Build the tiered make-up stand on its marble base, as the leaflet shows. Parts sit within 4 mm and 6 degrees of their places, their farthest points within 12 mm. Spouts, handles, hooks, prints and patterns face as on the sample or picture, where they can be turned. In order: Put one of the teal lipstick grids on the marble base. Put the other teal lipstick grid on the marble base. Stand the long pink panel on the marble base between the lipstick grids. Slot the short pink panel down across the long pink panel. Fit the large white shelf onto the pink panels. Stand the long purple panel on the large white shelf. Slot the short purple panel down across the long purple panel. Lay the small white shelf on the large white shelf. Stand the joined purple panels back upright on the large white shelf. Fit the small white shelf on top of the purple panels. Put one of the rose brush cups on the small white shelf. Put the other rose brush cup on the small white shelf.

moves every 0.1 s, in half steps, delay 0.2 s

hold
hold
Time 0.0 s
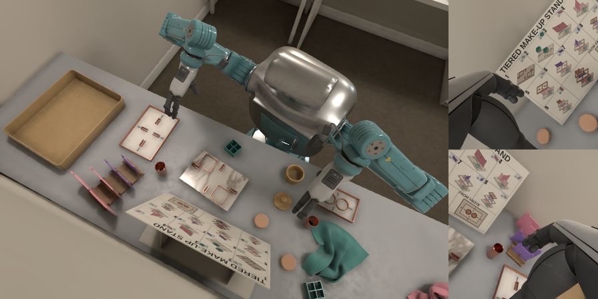C564 R480684383500600500436500423096t515488623i524605624m506606625e468675457 L569677304500600500564500577096t515512623i523394624m506394625e643669306

Li501500500
Li502500500m501500500
Li502500500m502500500
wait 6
Ri501500500
Ri502500500m501500500
Rm502500500
Rm502500500
hold
Ri501500500
hold
hold
hold
R500502500 L500502500
Re500496503 Le503496500
hold
R500500500e501490508 L500500500e507490501
Re503488510 Le509488502
Re503486512 Le510486503
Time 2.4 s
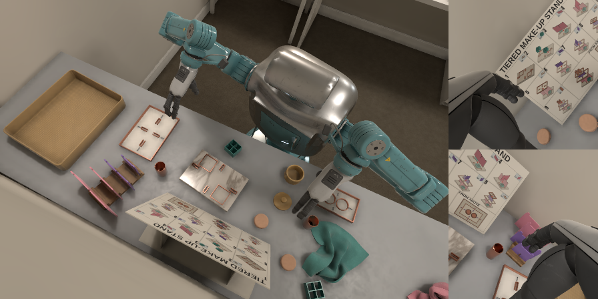C564 R480684383500600500436500423096t515488623i524605624m506606625e468674457 L569677304500600500564500577096t515512623i523394624m506394625e643669306

Re501488511 Le510488503
R498502499e503484512 Le512484504
Re503482512 L500502500e513482503
Re503480515 Le513480503
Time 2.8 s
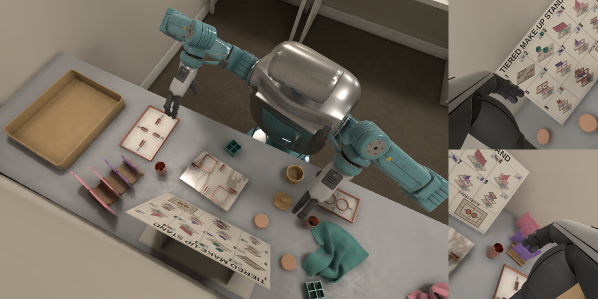C564 R480684383500600500436500423096t515488623i524605624m506606625e469672460 L569677304500600500564500577096t515512623i523394624m506394625e645666306

Re503478515 Le515478504
Re505478514 Le514478505
Re506476515 Le514476505
R500502500e506474515 Le514474505
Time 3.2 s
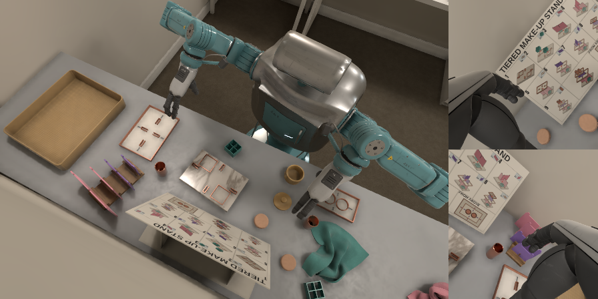C564 R480684383500600500436500423096t515488623i524605624m506606625e469667463 L569677304500600500564500577096t515512623i523394624m506394625e648662307

Re506470515 Le515472507
Re506470515 Le515472507
Re506470515 Le514472505
Re507470513 Le512472507
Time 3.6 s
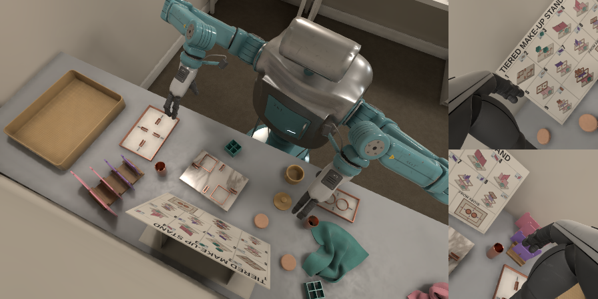C564 R480684383500600500436500423096t515488623i524605624m506606625e470662466 L569677304500600500564500577096t515512623i523394624m506394625e651656308

Re504474511 Le511474506
Re505474509 Le509474505
Re505470509 Le511472506
R500500500e505468509 Le511470506
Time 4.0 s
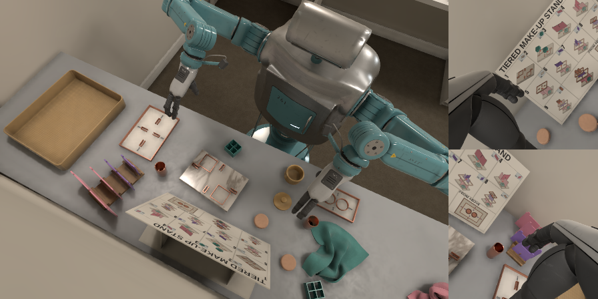C564 R480684383500600500436500423096t515488623i524605624m506606625e472654469 L569677304500600500564500577096t515512623i523394624m506394625e654648310

Re505468509 Le508470506
Re505468509 L500500500e508470506
Re507468508 Le508470506
Re505472506 Le506474505
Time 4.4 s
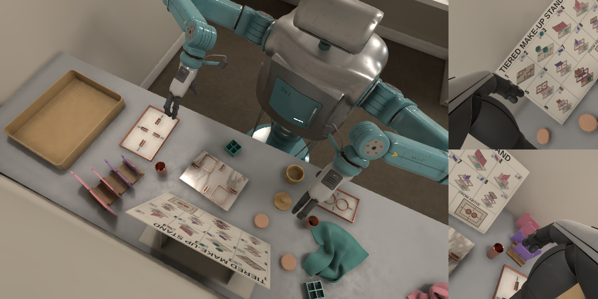C564 R480684383500600500436500423096t515488623i524605624m506606625e473647471 L569677304500600500564500577096t515512623i523394624m506394625e656642311

Re504474505 Le505476504
R500498500e505470504 Le505472504
Re505466504 Le504468505
Re505470504 Le504470505
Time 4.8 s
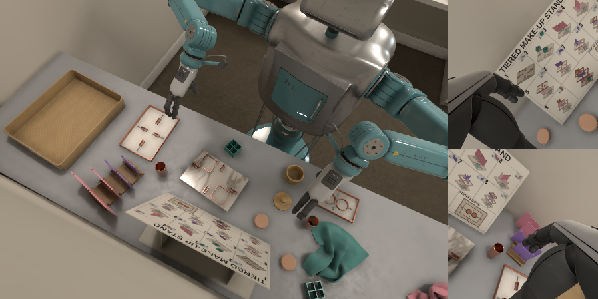C564 R480684383500600500436500423096t515488623i524605624m506606625e474642472 L569677304500600500564500577096t515512623i523394624m506394625e657638312

Re503476502 L500500500e502476504
Re502480501 Le500484503
R500498500e502482501 L500496500e500484503
Re502484501 Le500484503
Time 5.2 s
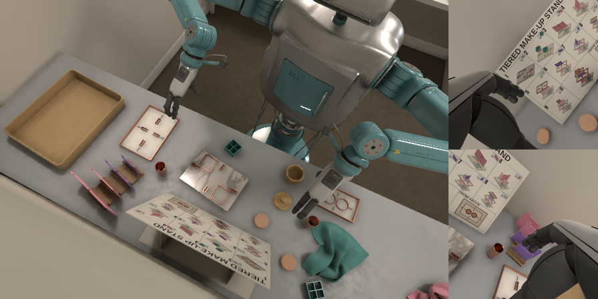C564 R480684383500600500436500423096t515488623i524605624m506606625e475636473 L569677304500600500564500577096t515512623i523394624m506394625e658632313

Re502486501 Le503486502
R500498500e502490501 Le502490501
Re501492498
hold
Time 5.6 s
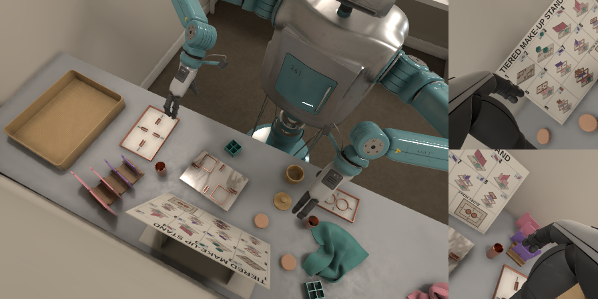C564 R480684383500600500436500423096t515488623i524605624m506606625e475632473 L569677304500600500564500577096t515512623i523394624m506394625e658628314

hold
hold
hold
hold
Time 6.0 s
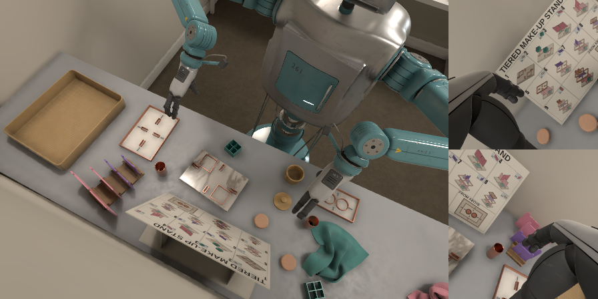C564 R480684383500600500436500423096t515488623i524605624m506606625e475632473 L569677304500600500564500577096t515512623i523394624m506394625e658627314

R517512498500492500500t500503501i500494501m500497500
R533526493500484500500t500508501i500488501m500491500
R546538490500474500500t500511501i500486501m500488500
R551542489500468500500t500512500i500494500m500488500
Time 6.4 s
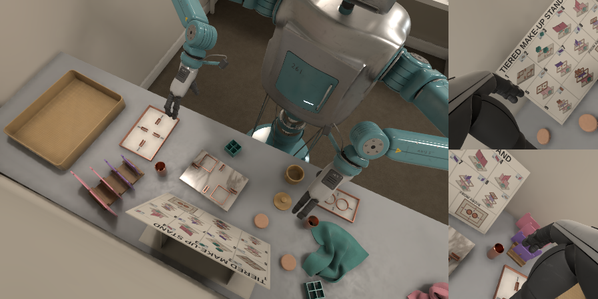C564 R481685383500600500438500422096t515488623i524604625m506606625e475632473 L569677304500600500564500577096t515512623i523394624m506394625e658627314

R550542491500466500500t500504500i500496500m500495500
R547538491500464500500t500505500m500495500
R545536492500462500500t500504500m500498500
R542534492498462499500t500510500i500496500m500496500e499506492
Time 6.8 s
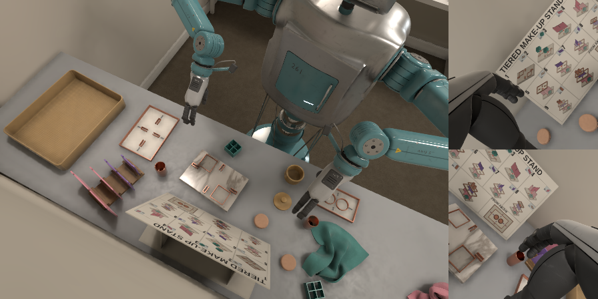C564 R491693381500600500456500410076t515501624i524592626m506593625e475635471 L569677304500600500564500577096t515512623i523394624m506394625e658627314

R539532492498464499500t500502500i500499500m500499500
R539532492500464500500t500499500
R539534492500464500500
R536534493500464500500
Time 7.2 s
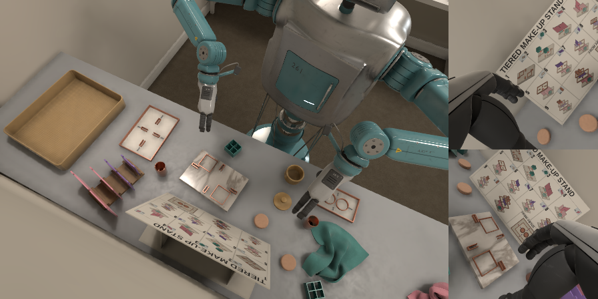C564 R502702379500600500486500401067t515507624i524588626m506589625e474638467 L569677304500600500564500577096t515512623i523394624m506394625e658627314

R533534493500464500500
R535534494500464500500
R535536494498464499500
R533538493500464497500
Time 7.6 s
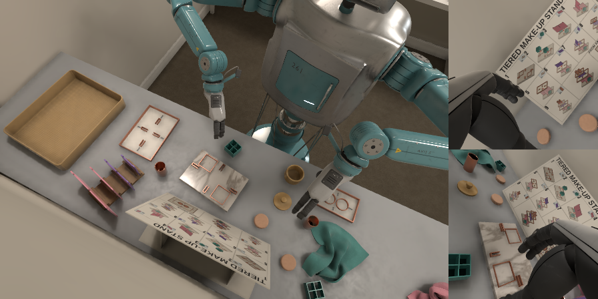C564 R510709378499600500514500401069t515505624i524589626m506590625e474640463 L569677304500600500564500577096t515512623i523394624m506394625e658627314

R533538493500464500500e500502464
R533542493500464500500
R533546493500464500500
R533552493500464500500
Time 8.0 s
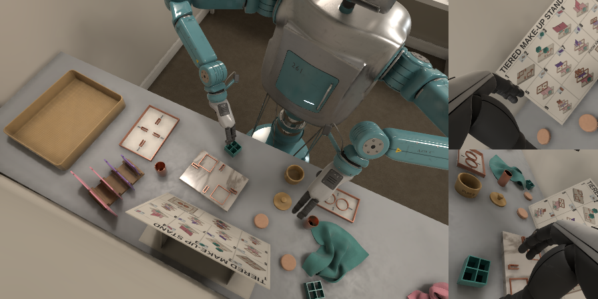C564 R516716377500600500537500407069t515505624i524589626m506590625e474641457 L569677304500600500564500577096t515512623i523394624m506394625e658627314

R529560495500464500500
R524564496500468500500
R515560497500476500500
R507548498500486500500e506524479
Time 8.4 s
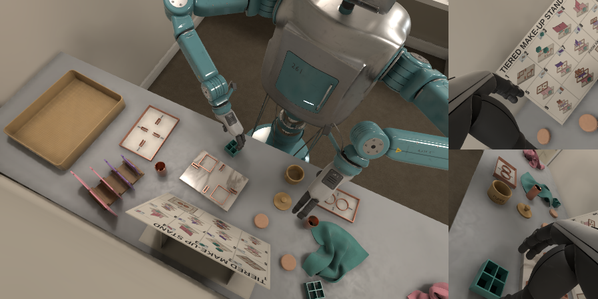C564 R523728375500600500560500420069t515505624i524589626m506590625e475645447 L569677304500600500564500577096t515512623i523394624m506394625e658627314

R500526500e504512488
hold
hold
hold
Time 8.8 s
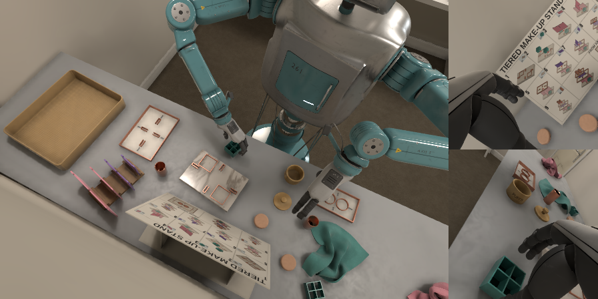C564 R525738375500600500569500428069t515505624i524589626m506590625e477650442 L569677304500600500564500577096t515512623i523394624m506394625e658627314

R500500500
R500502500t500503500i500498500m500497500
R500510500500498500500t500505500i500496500m500495500
R500518500i500496500
R500524500t500505500i500496500m500495500
R502526501t500504500i500496500m500495500
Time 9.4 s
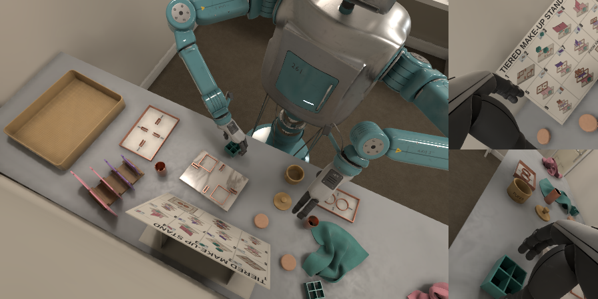C564 R525739375500600500570500428063t515508624i524586626m506586625e477651442 L569677304500600500564500577096t515512623i523394624m506394625e658627314

R500524500t500504500i500495500m500495500
R500520500t500504500i500495500m500495500
R501512498t500504500i500495500m500495500
Rt500504500i500495500m500495500
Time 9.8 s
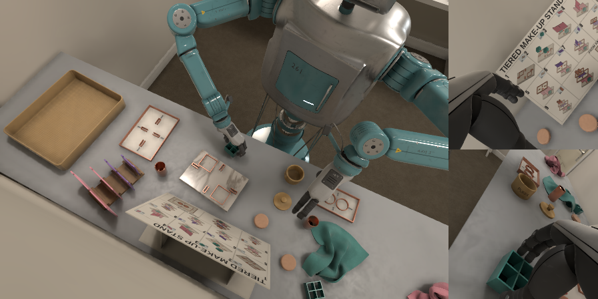C564 R525744375500600500570500428054t515512624i524582626m506581625e477654441 L569677304500600500564500577096t515512623i523394624m506394625e658627314

R500500500t500504500i500495500m500495500
Rt500499500i500498500m501500500
Rt500506499i500498499m500498499
Rt500513498i499495499m500495498
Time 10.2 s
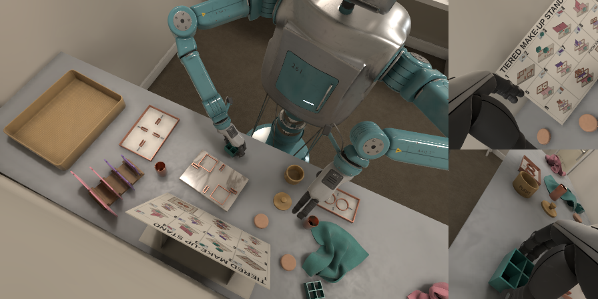C564 R525745375500600500570500428047t515514625i524576626m506576626e478655440 L569677304500600500564500577096t515512623i523394624m506394625e658627314

Rt501518498i499493499m500492498
Rt501516498
Rt501516498i499491499m500491498
hold
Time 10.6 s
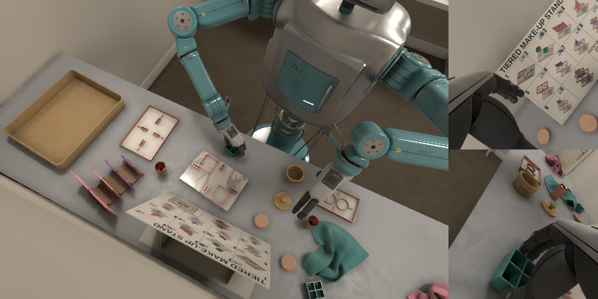C564 R525745375500600500570500428045t515516624i524576625m506576625e478655440 L569677304500600500564500577096t515512623i523394624m506394625e658627314

hold
R498480499
R494460495500498500500
R474446482500494500500
R452442468500488500500
R429452455500484500500
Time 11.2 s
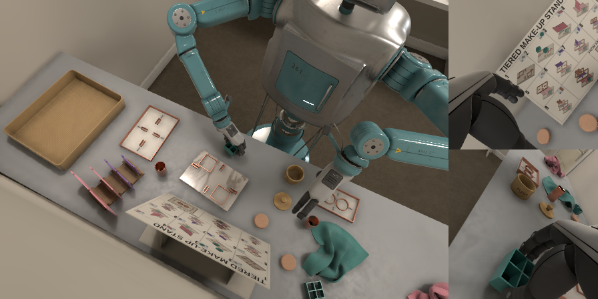C564 R524740374500600500571500429045t515516624i524576625m507576625e477652442 L569677304500600500564500577096t515512623i523394624m506394625e658627314

R418468446500482500500
R416492445500482500500e514526463
R424512448500484500500e521528450
R452532468
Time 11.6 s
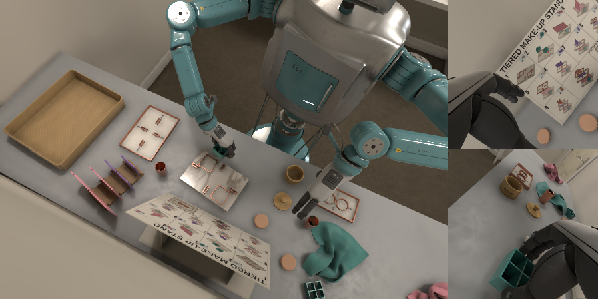C564 R509731364500600500578500438045t515516624i524576625m507576625e478656439 L569677304500600500564500577096t515512623i523394624m506394625e658627314

R480540487499496502500
R496530499
hold
hold
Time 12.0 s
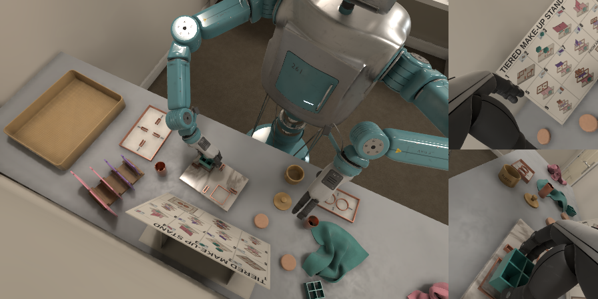C564 R500737358501600500582500443045t515516624i524576625m506576625e481661434 L569677304500600500564500577096t515512623i523394624m506394625e658627314

hold
hold
R500502500502500501500
R500506500
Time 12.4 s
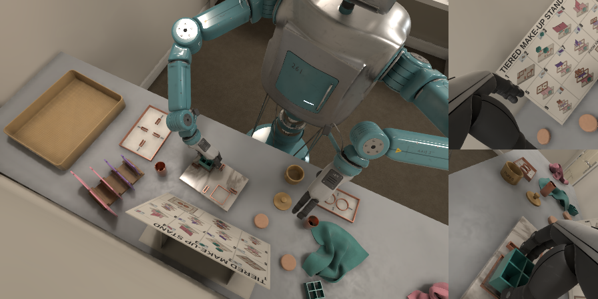C564 R500738358500600500582500443045t515516624i524576625m507576625e481662434 L569677304500600500564500577096t515512623i523394624m506394625e658627314

R501508498
R500510500
R500510500
R500512500
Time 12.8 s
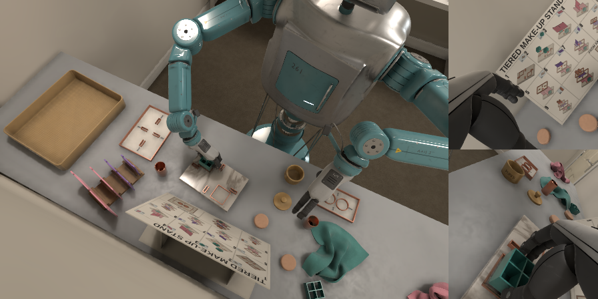C564 R500740358500600501582501443045t515516624i524576625m506576625e482662433 L569677304500600500564500577096t515512623i523394624m506394625e658627314

R500512500
R500508500
hold
Rt502517497i500492499m499492498
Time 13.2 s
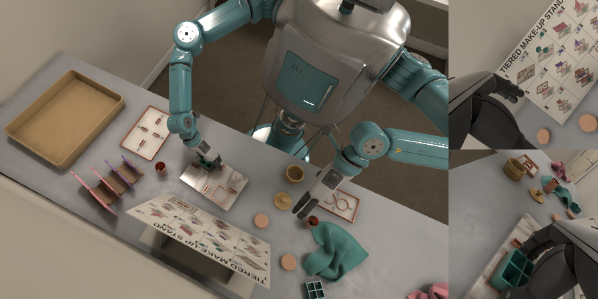C564 R500742358500600500582501443045t515516624i524576625m507576625e482664433 L569677304500600500564500577096t515512623i523394624m506394625e658627314

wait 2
R502500501
R500494500
R500490500
R500488500
R500492500
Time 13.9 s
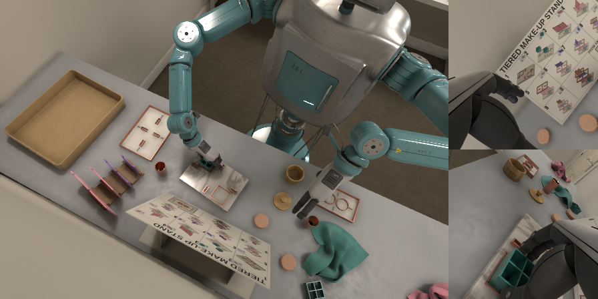C564 R500741358500600501582501443045t516516624i524576626m506576625e482663433 L569677304500600500564500577096t515512623i523394624m506394625e658627314

hold
hold
hold
R500498500
R500498500501498498500
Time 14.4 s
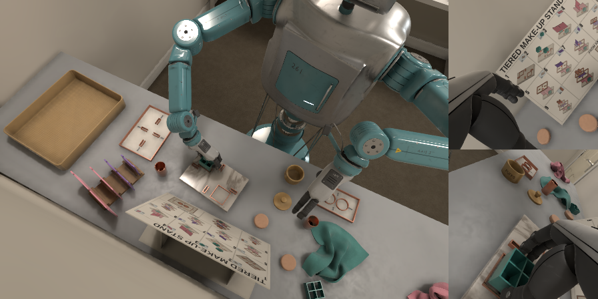C564 R500740358500600501582501443045t516516624i524576626m506576625e482663433 L569677304500600500564500577096t515512623i523394624m506394625e658627314

R500502500
R500510500500498500500
R500512500
R500512500
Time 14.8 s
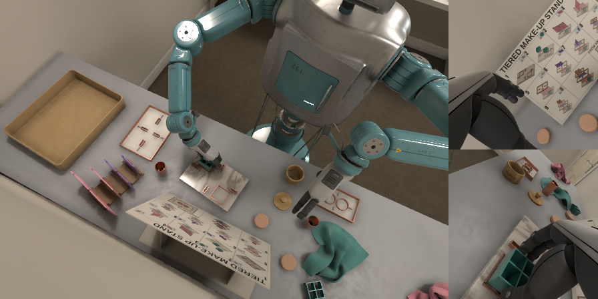C564 R500740358500600501583501444045t516516624i524576626m506576625e482663433 L569677304500600500564500577096t515512623i523394624m506394625e658627314

R500510500
R500506500
hold
hold
R500504500t500508499i500496499m500496499
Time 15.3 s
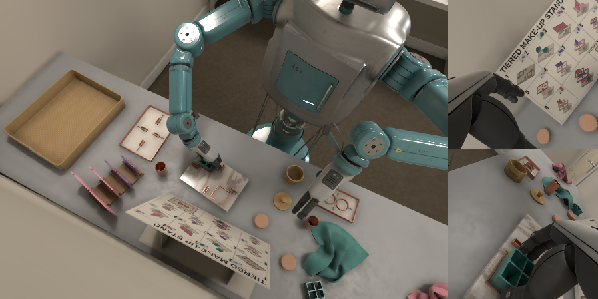C564 R500742358500600501583501444045t516516624i524576625m506576625e483665432 L569677304500600500564500577096t515512623i523394624m506394625e658627314

R500502500t500501500i500501500m500500501
Rt500499500m500501500
Rt500499500i500502500m500502500
Rt500498500i500502500m500502500
Rt500498500i500503500m500503500
Rt500492500i500509500m500508500
Rm500509500
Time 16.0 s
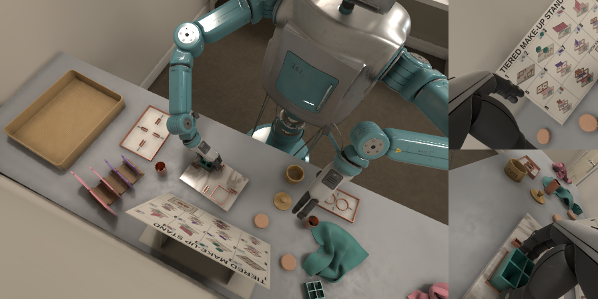C564 R500742358500600501583501444050t516513624i524578625m506578625e483665432 L569677304500600500564500577096t515512623i523394624m506394625e658627314

Rt499495500
Lt500499500i501503501m500501500
R500484500 L504510488500498500500t500494501i501510501m500507500
R502462501e489470507 L511522470500494500500t500489501i500515501m500512500
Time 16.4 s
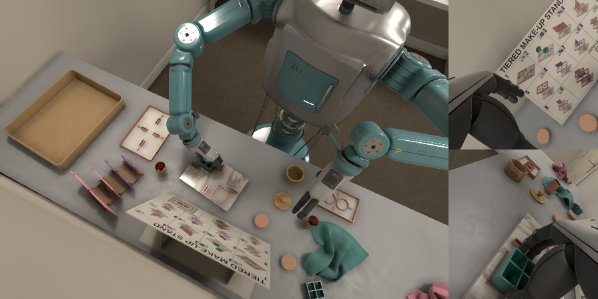C564 R500742358500600501583501444065t516506624i524587625m506587625e483665432 L569677304500600500564500577096t515512623i523394624m506394625e658627314

R503450512500508500500e480458525 L518536448500486500500t500485501i500512500m500512500
R507452531500520500500e472454552 L523548432500480500500t500487500i500511500m500512500
R508466545500528500500 L525558423500476500500t500489500i500504500m500511500
R510484549500534500500 L525560418500472500500t500494500i500504500m500505500
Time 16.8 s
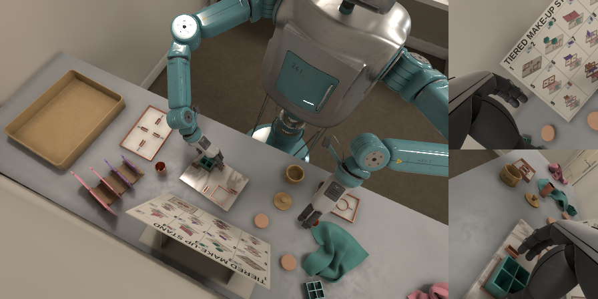C564 R501734360500600501580501440066t515506624i524587625m506587625e480659435 L572682296500600500558500581076t515499624i524410625m506406625e659629314

R512496550500536500500 L527560417500468500500t500499500i500499500m501500500
R512502547498534499500 L527560417497466500500t500495500i500503500m500501500
R512504547500534497500 L525560418497466500500t499500500i500499500m501500500
R510506549501536498500e494476543 L524562420500466500500t500495500i500502500m500503500e475520493
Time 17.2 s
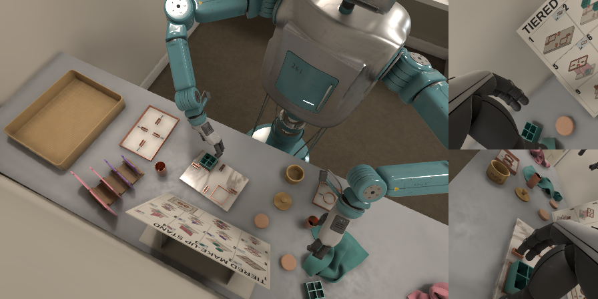C564 R503731370499600500563501422066t515506624i524587625m506587625e475651448 L578695278500600501539499592064t515492624i524414626m506413625e660635313

R512506550500534500500e496492550 L526564421500464500500t500501500e468520493
R513508551500532500500e499516560 L525566423497466500500e462526493
R513508545501526498500 L522572429497468500500
R509508537500520500500 L520578435497470500500
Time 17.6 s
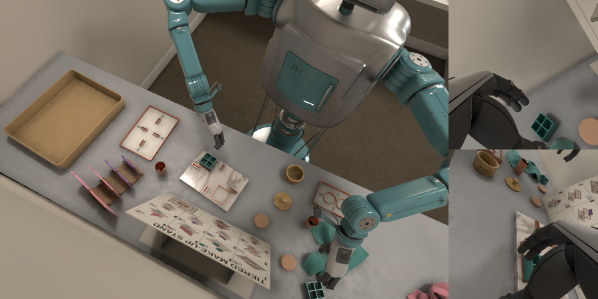C564 R506732382500600500539500408066t515506624i524587625m506587625e474648462 L584711259500600501511499599059t515489624i524416626m507415625e652642311

R504504524500512500500 L516582444500474500500
L512584456500478500500
L507574472499484502500
R500502500500500500500 L501558488497490500500
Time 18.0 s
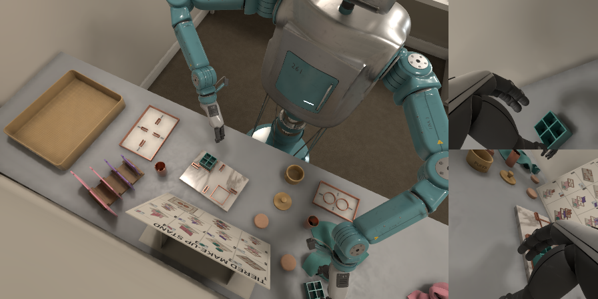C564 R507733388500600500530500405066t515506624i524587625m506587625e474651469 L588728247500600501492499600060t515490624i524416626m506415625e642652310

L500534497
hold
L499502502
hold
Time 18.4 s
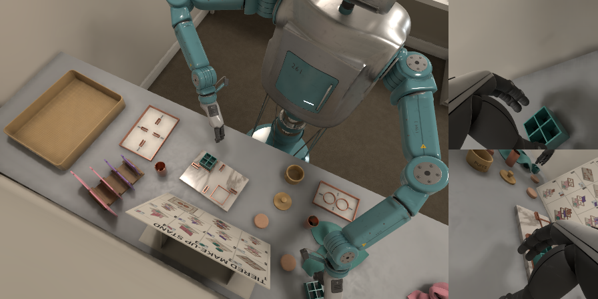C564 R507733388500600500530500405066t515506624i524587625m506587625e474652469 L589737245500600500487500599060t515490624i524416626m506415625e638657311

hold
L500504500
L500508500
L500510500
L500510500e492500501
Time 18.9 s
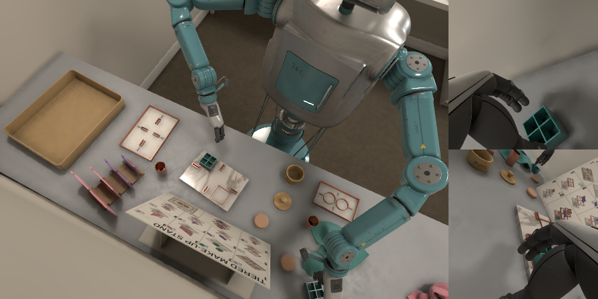C564 R507733388500600500530500405066t515506624i524587625m506587625e474651469 L589737245500600500487500599060t515490624i524416626m506415625e638657311

L500512500
L500512500
L499512502
L498510499
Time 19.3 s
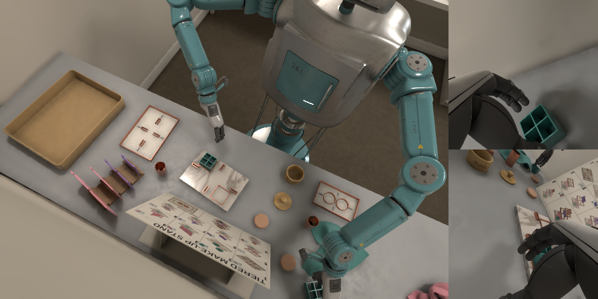C564 R507733388500600500530500405066t515506624i524587625m506587625e474651469 L589739245500600500487500599060t515490624i524416626m506415625e636658312

L500512500
L500512500
L500512500
L500510500
